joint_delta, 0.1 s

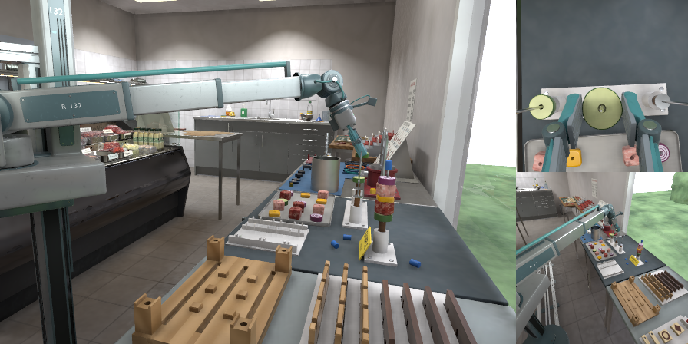R joints -63 97 216 216 -17 -71 -145, 556 845 1027, 43 25 -86, 50 -87 0, 37. Torso joints 632. Base. Camera 1110 -117 1167, -71 67 -20, 68 73 3

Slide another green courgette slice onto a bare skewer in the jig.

R499463497497496535512497 B500500500
